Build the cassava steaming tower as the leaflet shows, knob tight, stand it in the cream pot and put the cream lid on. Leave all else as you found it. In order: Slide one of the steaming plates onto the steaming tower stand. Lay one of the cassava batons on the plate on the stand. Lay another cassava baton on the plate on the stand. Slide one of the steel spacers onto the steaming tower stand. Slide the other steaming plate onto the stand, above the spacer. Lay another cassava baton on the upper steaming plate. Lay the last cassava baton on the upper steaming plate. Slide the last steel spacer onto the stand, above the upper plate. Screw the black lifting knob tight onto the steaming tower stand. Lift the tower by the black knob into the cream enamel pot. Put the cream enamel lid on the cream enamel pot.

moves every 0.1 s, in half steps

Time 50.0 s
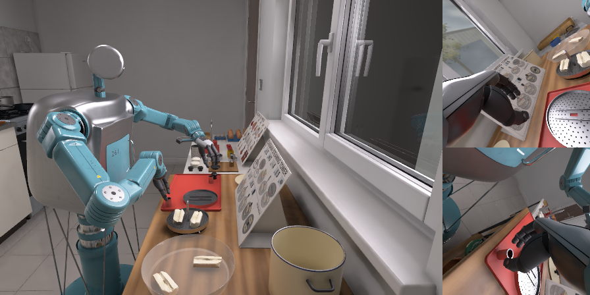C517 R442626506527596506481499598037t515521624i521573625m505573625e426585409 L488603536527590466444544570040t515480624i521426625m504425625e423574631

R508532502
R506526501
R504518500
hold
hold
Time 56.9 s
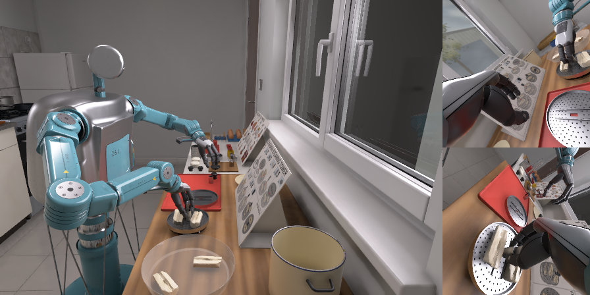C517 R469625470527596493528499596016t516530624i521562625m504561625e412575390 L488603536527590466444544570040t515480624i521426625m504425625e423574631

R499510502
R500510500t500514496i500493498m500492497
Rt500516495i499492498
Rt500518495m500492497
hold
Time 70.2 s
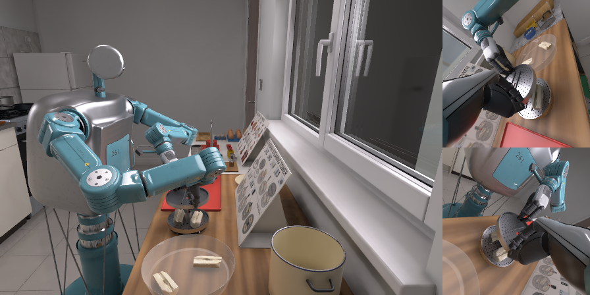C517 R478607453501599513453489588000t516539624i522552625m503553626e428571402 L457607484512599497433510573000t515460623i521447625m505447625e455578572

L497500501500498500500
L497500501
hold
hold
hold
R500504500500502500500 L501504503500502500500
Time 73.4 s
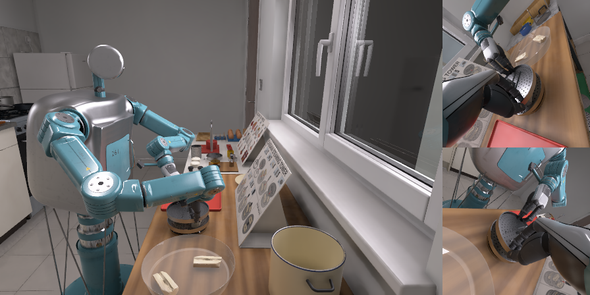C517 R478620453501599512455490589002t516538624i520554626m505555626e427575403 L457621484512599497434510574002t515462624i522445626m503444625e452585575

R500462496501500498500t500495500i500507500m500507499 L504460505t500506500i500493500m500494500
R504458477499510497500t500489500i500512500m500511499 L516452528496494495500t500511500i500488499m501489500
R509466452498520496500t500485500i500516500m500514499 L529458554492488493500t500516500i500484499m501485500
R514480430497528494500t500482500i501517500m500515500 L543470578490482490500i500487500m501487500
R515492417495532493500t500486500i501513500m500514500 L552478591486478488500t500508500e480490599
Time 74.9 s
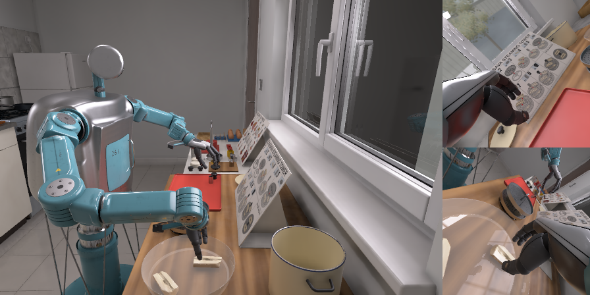C517 R486624418516599501501499600050t515514624i521579626m505580625e412572389 L487603535540590483417543535039t514480624i521426626m504426625e432573624

L504500505
hold
hold
hold
R503516499
R506532501
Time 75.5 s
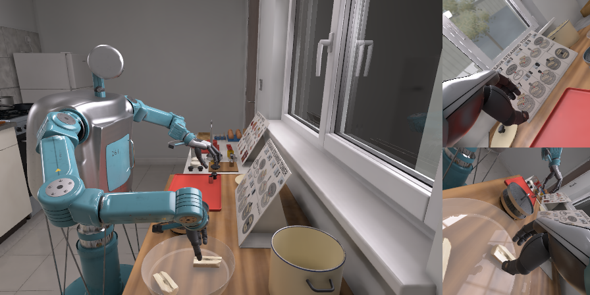C517 R486625418516599501501499600050t515514624i521579626m505580625e412572389 L487603536540590483417543535039t514480624i521426626m504426625e432573625

R506540501 L500500500
R506538501
R505534498500502500500e507506508
R504528500
R503516499
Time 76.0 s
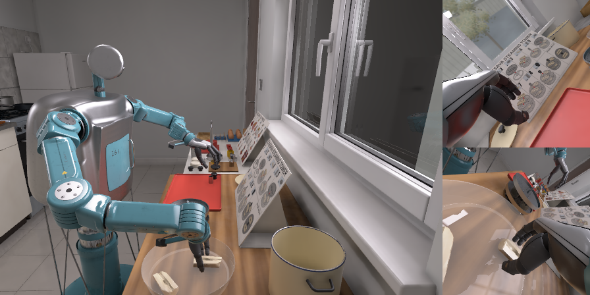C517 R487634418515599501501499600050t515514624i521579626m505580625e414575392 L488603536540590483417543535039t514480624i521426626m504426625e432573625

hold
hold
hold
Rt500506500i500494500m500495500
hold
Rt500506500i500494500m500495500
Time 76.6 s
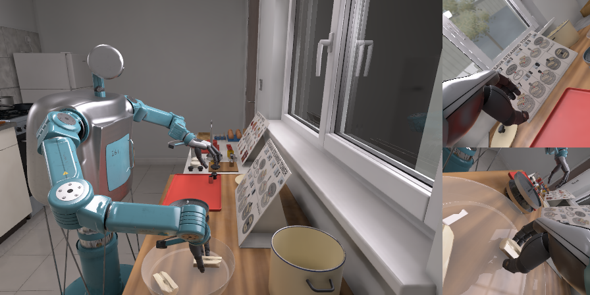C517 R487635418516599501502499600041t515519624i521574626m505575625e414576392 L487603536540590483417543535039t514480624i521426626m504426625e432573625

Rt500505500i500493500m499495500
Rt500504500i500493500m499495500
Rt500504500i500493500m500495500
Rt500499500i500498499m500495500
Rm500498500
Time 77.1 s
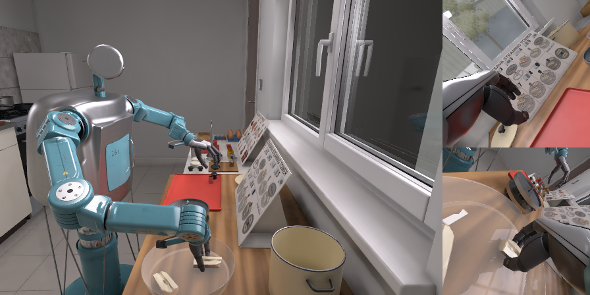C517 R487635418516599501502499600032t515520625i521567626m504569626e414576392 L487603536540590483417543535039t514480624i521426626m504426625e432573625

Rt500508498i500493498m500499499
Rt501517497i499489498m500498499
Rt501521495i499487497m500495498
hold
Ri499486496m500494498
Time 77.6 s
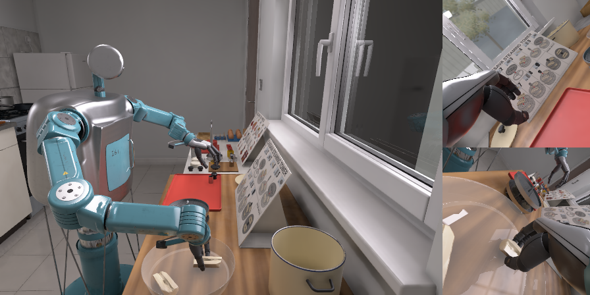C517 R487635418516599501502499600028t515524624i521566626m504569625e414576392 L487603536540590483417543535039t514480624i521426626m504426625e432573625

hold
R499486502
R501464503
R500438509500506500500
R498420520500516500500
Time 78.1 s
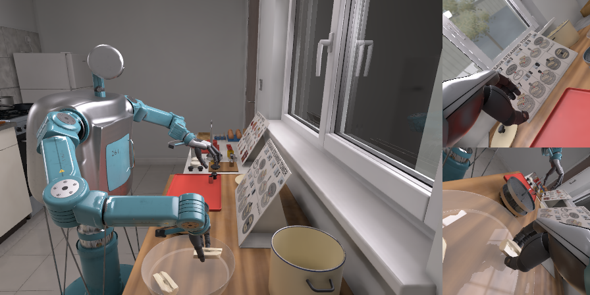C517 R487626419516599500505499600027t515524624i520565626m504568625e413573391 L488603536540590483417543535039t514480624i521426626m504426625e432573625

R496414532500526500500
R492416542500534500500
R492428546502538501500
R493450549503538499500
R493474549503538499500
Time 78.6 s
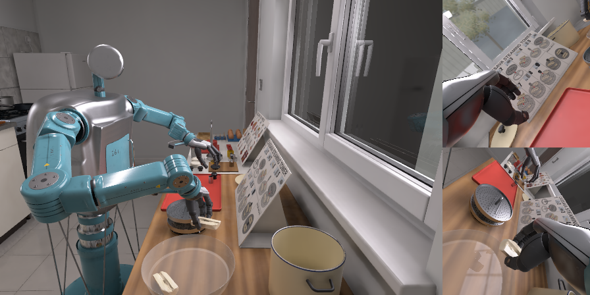C517 R485608430515599495536499593027t515524624i520565626m504568625e407567385 L487603536540590483417543535039t514480624i521426626m504426625e432573625

R493490549502540501500e489488491
R493498549502540501500
R493498549500540500500
R493500549500538500500
R494500547500538500500
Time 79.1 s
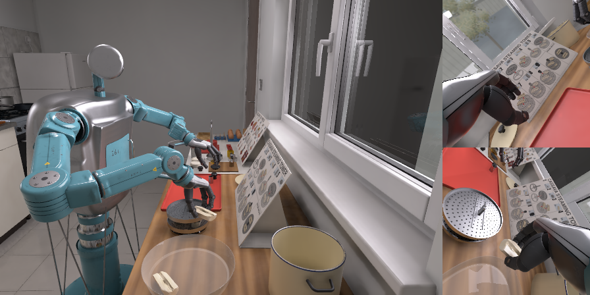C517 R484607442513599490564500577027t515524624i520565625m504568625e406566384 L487603536540590483417543535039t514480624i521426626m504426625e432573625

R491500548502538501500
R493500549503540499500
R493500549501540498500
R494500547500540500500
R494498547500538500500
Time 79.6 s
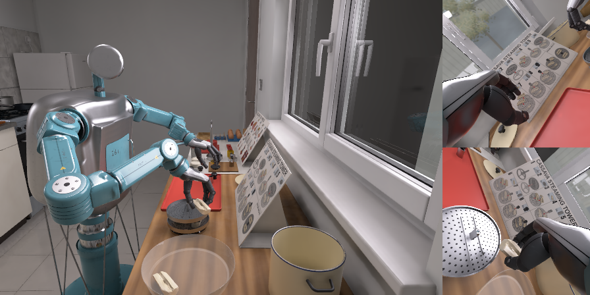C517 R481608455508599487589499547027t515524624i520565625m504568625e414571390 L487603536540590483417543535039t514480624i521426626m504426625e432573625

R494498547500538500500
R493500549500540500500
R493500549500540500500
R494502547500538500500
R495506545500536500500
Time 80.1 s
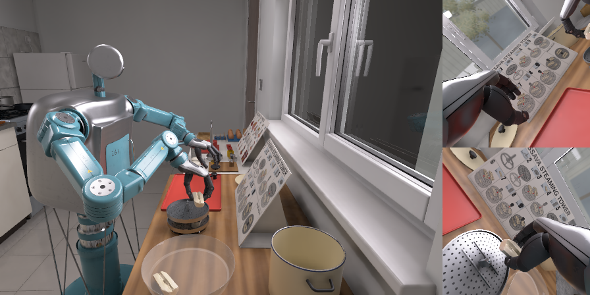C517 R480608466504599485599499516027t515524624i520565625m504568625e426578404 L488603536540590483417543535039t514480624i521426626m504426625e432573625

R493514540500532500500
R495520529500522500500
R497520517500514500500
R501514507
R500506504497502501500
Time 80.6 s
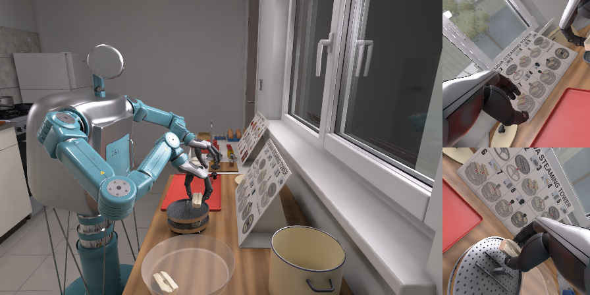C517 R479612473501599485600499497027t515524624i520565625m504568625e431583414 L488603536540590483417543535039t514480624i521426626m504426625e432573625

hold
R500500500500500500500
hold
hold
hold
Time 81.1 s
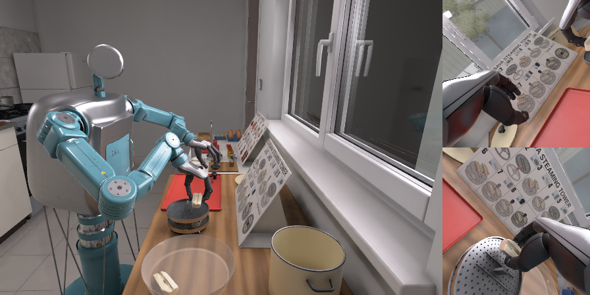C517 R479612473501599484600499497027t515524624i520565625m504568625e431583414 L487603536540590483417543535039t514480624i521426626m504426625e432573625

R499510502500502500500e503498499
R501520503497502501500
R502524501
R501522503
R499520502
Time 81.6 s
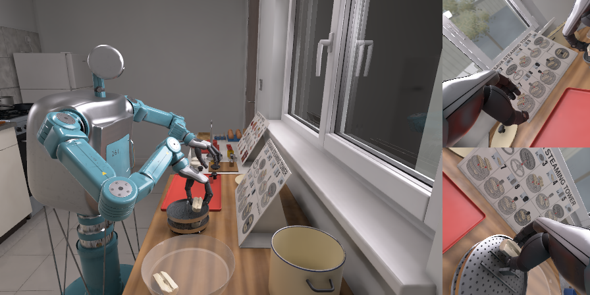C517 R479617474500599483600499496027t515524624i520565625m504568625e431584415 L487603536540590483417543535039t514480624i521426626m504426625e432573625

R500516500
R500510500
R500504500
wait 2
R500500500500502500500t501509498i500493498m500497499
R500500500500504500500t500499500i500499500m500499500
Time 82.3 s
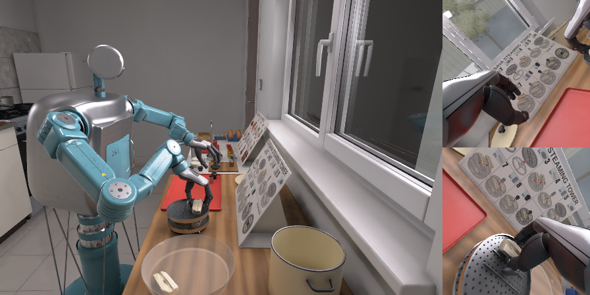C517 R479619474500599483600499496028t515524624i520565626m504568625e430585415 L488603536540590483417543535039t514480624i521426626m504426625e432573625

R500500500500502500500i500501500m500501500
R500496500500498500500t500499500i500502500m500502500
R500478500t500499500i500502500m500503500
R500458500i500502500
R499444493500502500500m500502500
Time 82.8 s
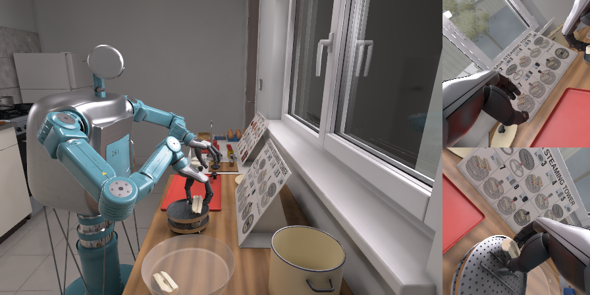C517 R479615474500599483600499496034t515521624i521568626m503571625e431584415 L488603536540590483417543535039t514480624i521426626m504426625e432573625

R496442479500506500500m500501500
R490462444503516499500i500501500m500499500
R483486412503526499500t500501500i500503500m500499500e463488440
R480498394503532499500m501500500e450488430
R480500394503532499500e443488431
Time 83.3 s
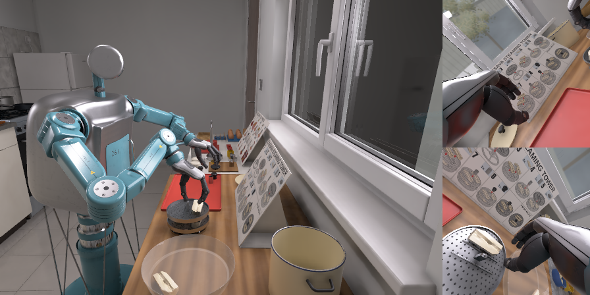C517 R476607460499599485598499482035t515521624i521571626m503571625e425580404 L487603536540590483417543535039t514480624i521426626m504426625e432573625

R481500395503532499500e438486435
R481500395503532499500e436480438
R480500394504532498500
R480502394502530497500
R481504395501530498500
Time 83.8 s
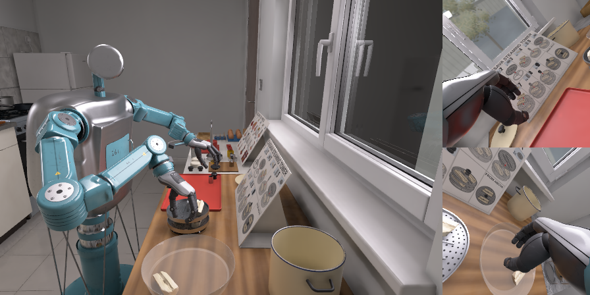C517 R470607429497599490588498452035t515521624i521572626m504572625e408574388 L487603536540590483417543535039t514480624i521426626m504426625e432573625

R481510395503532499500
R481526400503530499500
R482542407504528498500
R485558420502524497500
R488568436501520498500
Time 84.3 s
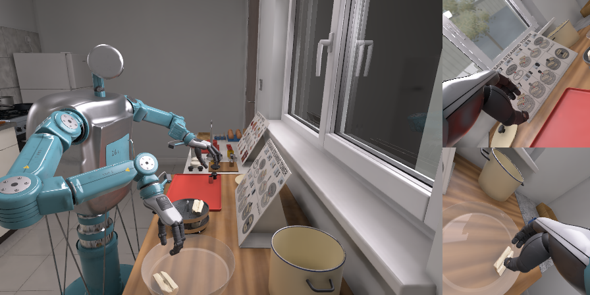C517 R466615404496600494572499431035t515521624i521572626m504572625e391567380 L487603536540590483417543535039t514480624i521426626m504426625e432573625

R492558457500512500500
R496540475500506500500
R497524489500504500500
R498512495
hold
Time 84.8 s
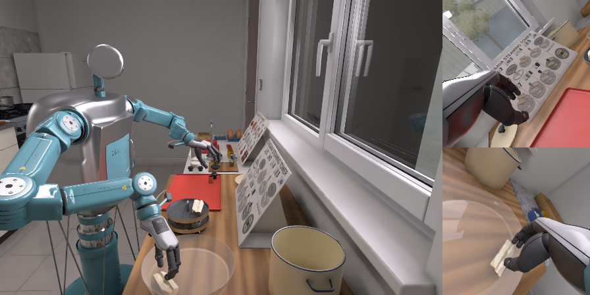C517 R464625398495600494567499426035t515521624i521572626m504572625e388568379 L487603536540590483417543535039t514480624i521426626m504426625e432573625

R500502500
hold
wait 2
Rt500495500i500505500m500505500
Rt500489500i500511500m500511500
Rt500485500i500515500m500516500
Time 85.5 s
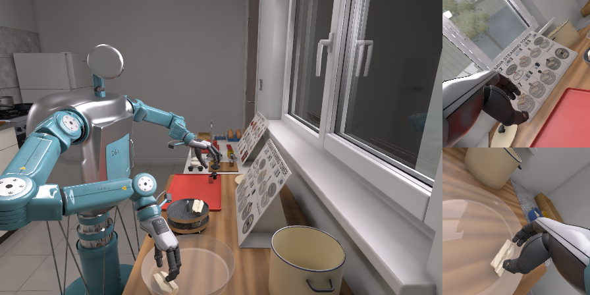C517 R464625398495600494567499426050t515515624i521580626m504579625e388568379 L487603536540590483417543535039t514480624i521426626m504426625e432573625

Rt500483500i500517499m500517500
Rt501482500i500517499m500517500
hold
hold
hold
R500508500
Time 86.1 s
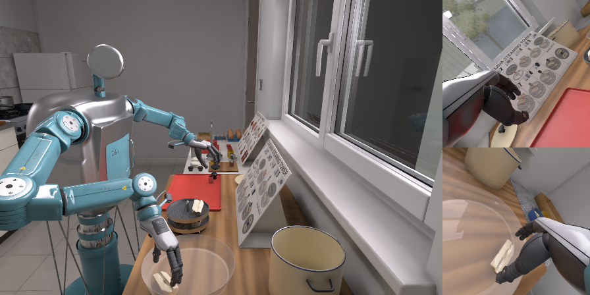C517 R464625398495600494567499426090t515494624i521599625m504599625e388568379 L487603536540590483417543535039t514480624i521426626m504426625e432573625

R498522499e503498499
R498532499500502500500e502506501
R498536499
R498534499
R497528498
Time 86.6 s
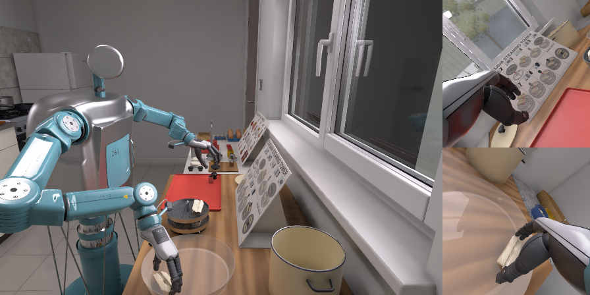C517 R464633398495600494567499426090t516494624i521599625m504599625e389570380 L487603536540590483417543535039t514480624i521426626m504426625e432573625

R498518499
hold
R500502500
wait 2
Rt500505500i500494500m500495500
hold
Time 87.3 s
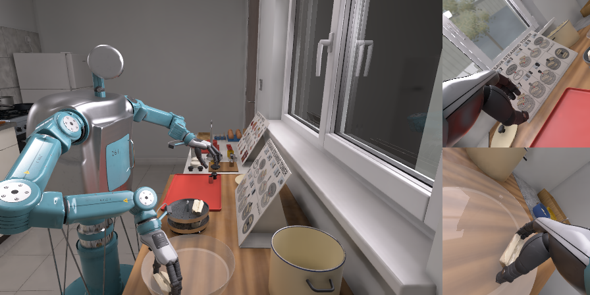C517 R464635397495600494567499426090t516494624i521599625m504599625e388571380 L487603536540590483417543535039t514480624i521426626m504426625e432573625

Ri500494500m500495500
Rt499504500i500494500m500495500
Rt499505500i500498500m500495500
Rt499500500m500495500
Rt500504501i500496501m500499500
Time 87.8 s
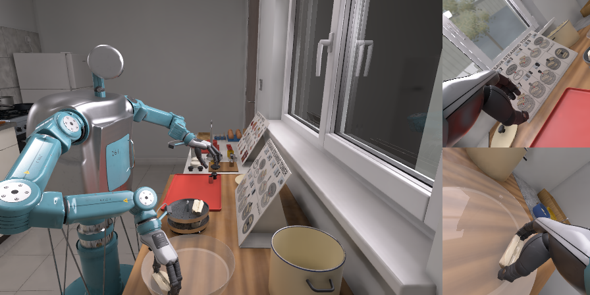C517 R464635397495600494567499426077t515499624i521592625m504592625e388571380 L487603536540590483417543535039t514480624i521426626m504426625e432573625

Rt501512501i500490501m500497500
Rt501521501i500487501m500495500
Rt501521500i500487500
Rm500494500
Ri500487500
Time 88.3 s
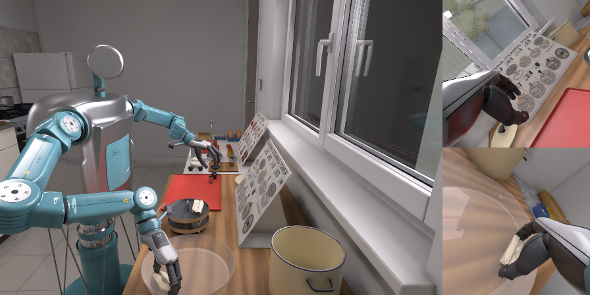C517 R464635397495600494567499426072t515503625i521590626m504591625e388571380 L487603536540590483417543535039t514480624i521426626m504426625e432573625

R500488500t501516500
R500468500t501516500
R500442500
R500420500
R502404501
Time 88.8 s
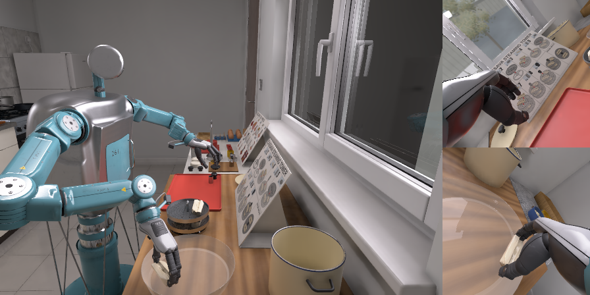C517 R464627397496600494567499426071t515504625i521589626m504590626e388567379 L488603536540590483417543535039t514480624i521426626m504426625e432573625

R502396501500498500500
R500404509500490500500
R499422522500478500500
R497448533500470500500
R497476537500466500500
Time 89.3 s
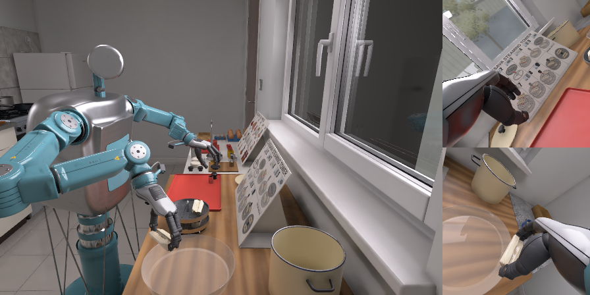C517 R464602402497600493576498435071t515504625i521589626m504590626e387559377 L487603536540590483417543535039t514480624i521426626m504426625e432573625

R499494538502462501500
R499500538502462501500
R497500537500462500500
R497500537500464500500
R497500537500464500500
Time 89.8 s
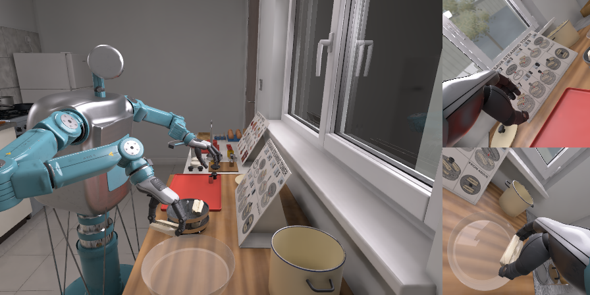C517 R463601412499600493594498465071t515504625i521589626m504590626e384556376 L487603536540590483417543535039t514480624i521426626m504426625e432573625

R499500538500462500500
R498500540502462501500
R498500540502462501500
R497500537500464500500
R497500537500464500500
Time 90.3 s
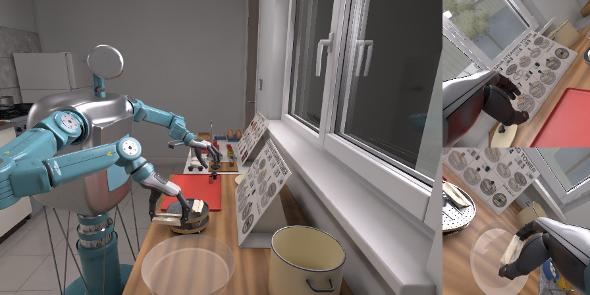C517 R463601422501600492600499499071t515504625i521589626m504590626e383556376 L488603536540590483417543535039t514480624i521426626m504426625e432573625

R497500537502462501500
R499500538503462499500
R499500538501464498500
R496500539500464500500t502516500i499487499
R497500537500462500500e514504503
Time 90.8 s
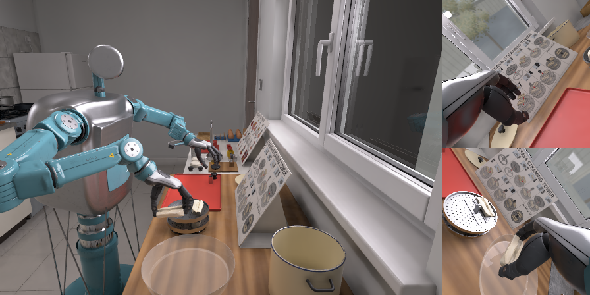C517 R462602432504600493595499532071t515503625i521589626m504590626e385557376 L487603536540590483417543535039t514480624i521426626m504426625e432573625

R499500538502462501500
R499498538502462501500
R497500537500464500500
R497500537500464500500
R497500537500462500500
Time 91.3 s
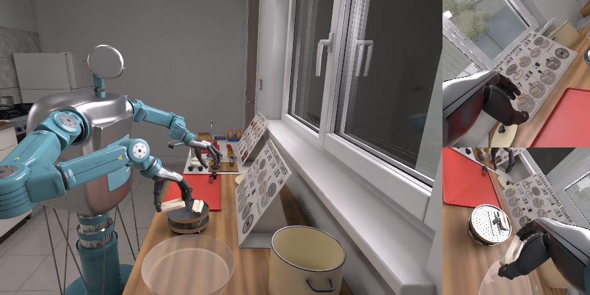C517 R462602442505600495578499563071t516503625i521589625m504590626e390561378 L487603536540590483417543535039t514480624i521426626m504426625e432573625

R499500538500462500500
R499500538500464500500
R499500538502464501500
R497500537502462501500
R497498537500462500500
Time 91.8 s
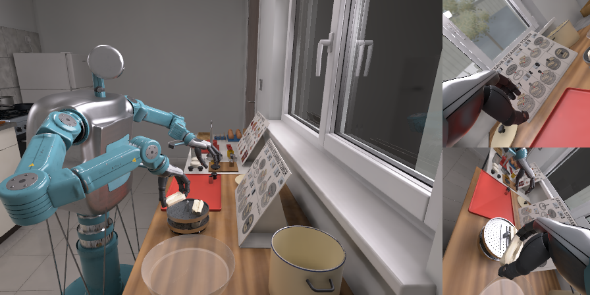C517 R461602453506600498552499585071t516503625i521589625m504590626e398566381 L487603536540590483417543535039t514480624i521426626m504426625e432573625

R499498538500464500500
R499500538500464500500
R499500538500462500500t500516500
R496500539500462500500
R496500539500464500500
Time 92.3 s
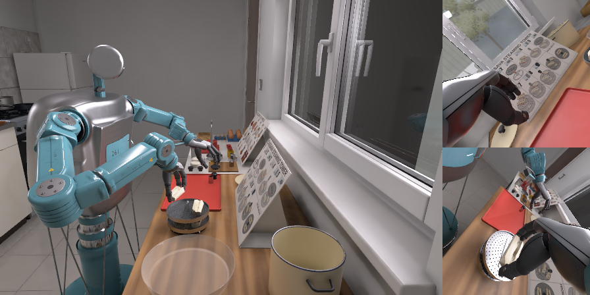C517 R461601463507600500520499598071t516503625i521589625m504590626e409571388 L488603536540590483417543535039t514480624i521426626m504426625e432573625

R498512536500466500500
R499532534500468500500
R500546525500474500500
R499544513
R500532504500496500500
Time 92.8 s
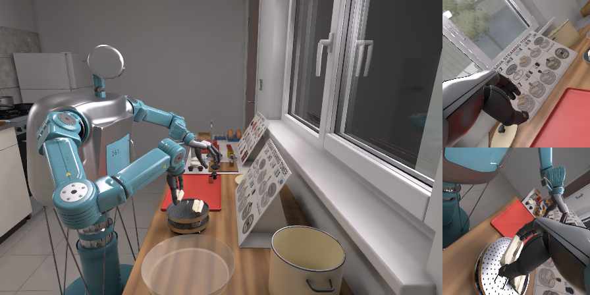C517 R460609470507600501495499600071t516503625i521589625m504590626e415577394 L488603536540590483417543535039t514480624i521426626m504426625e432573625

R499518502
R500508500
R500504500
hold
hold
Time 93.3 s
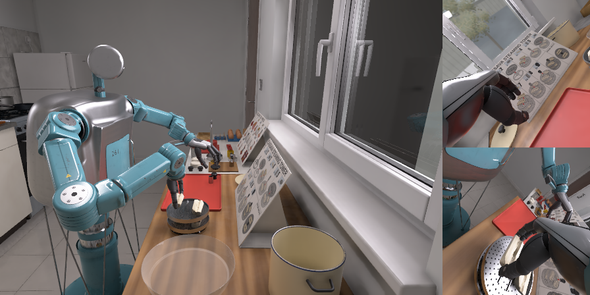C517 R460612471507600502495499600071t516503625i521589625m504590626e415578394 L487603536540590483417543535039t514480624i521426626m504426625e432573625

hold
R498512499
R498524499501502498500t499516500
R498528499
R500526500
